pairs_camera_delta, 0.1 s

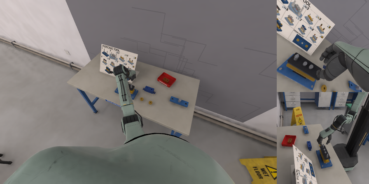R -81 -95 971, 1 59 81, 43 -73 53, 38, tips 19 28 149, 31 84 150, 8 85 150, -13 49 80. Base. Camera 1713, 0 -59 -81

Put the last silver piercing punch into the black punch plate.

position x=-21 y=-2 z=+5 rotation rx=+0.1 ry=-0.2 rz=+0.1 thumb thumb_x=+0 thumb_y=+0 thumb_z=+0 index index_x=+0 index_y=+1 index_z=+0 middle middle_x=+0 middle_y=+0 middle_z=+0 ring ring_x=+0 ring_y=+0 ring_z=-1 | base forward=+0 left=+0 turn_left=+0.0
